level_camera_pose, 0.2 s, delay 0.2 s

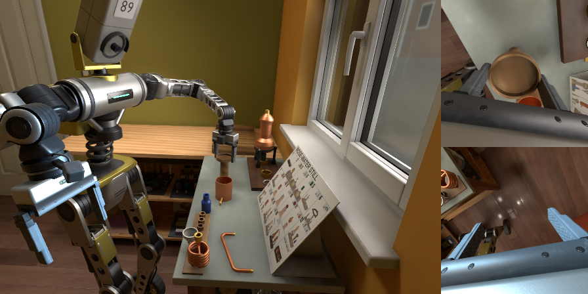R -261 317 368, 19 98 -7, -34 0 -94, 110. L 28 447 1034, 0 100 0, 84 0 -55, 80. Base. Camera 579, 1 36 93, 100 -2 0
R435579342519598493466500406110 L507612509500600500584500445080 B500500500

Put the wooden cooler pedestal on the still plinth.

L507609509500600500584500445070
